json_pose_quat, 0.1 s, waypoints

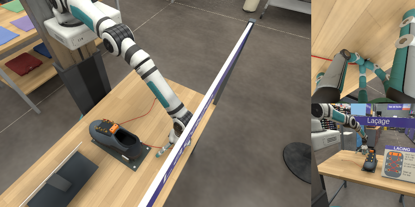R 762 -25 3, 0 0 -100, 100 -5 0, 2, tips 0 -9 134, 113 -37 129, 7 7 135, -6 5 136, -112 -37 130. Base. Camera 915 -379 849, -39 46 -80, 76 65 0
{"arm": {"position": [0.762, -0.025, 0.003], "rotation": [0.001, -0.723, -0.691, -0.002], "gripper": 0.002, "thumb": [0.000, -0.009, 0.134], "index": [0.113, -0.037, 0.129], "middle": [0.007, 0.007, 0.135], "ring": [-0.006, 0.005, 0.136], "little": [-0.112, -0.037, 0.130]}, "base": [0.000, 0.000, 0.000]}

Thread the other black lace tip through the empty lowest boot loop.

{"arm": {"position": [0.761, -0.024, 0.003], "rotation": [0.001, -0.724, -0.690, -0.002], "gripper": 0.000, "thumb": [0.000, -0.004, 0.131], "index": [0.101, -0.032, 0.139], "middle": [0.001, 0.002, 0.132], "ring": [-0.002, 0.003, 0.131], "little": [-0.101, -0.033, 0.139]}}
